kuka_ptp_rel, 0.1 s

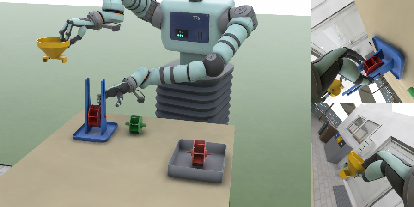R joints 116 28 -118 51 -142 71 -102, 767 -170 1140, 49 -27 -83, 71 -42 56, 0, tips 13 33 103, 18 41 105, 4 44 105. L joints 67 7 -76 70 -3 -62 30, 595 -121 892, 91 27 -31, -28 96 1, 52, tips 13 -7 105, 18 -71 105, 3 -71 105. Torso joints 250. Base. Camera 1793 647 1366, -86 -41 -31, -44 90 3

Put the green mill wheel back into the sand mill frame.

R: PTP_REL {A1 0.10, A2 0.12, A3 -0.02, A4 0.20, A5 -0.03, A6 0.05, A7 0.05}
L: PTP_REL {A1 -0.88, A2 3.89, A3 1.45, A4 5.77, A5 5.19, A6 -1.25, A7 -1.60}
L: GRIP(52.9)
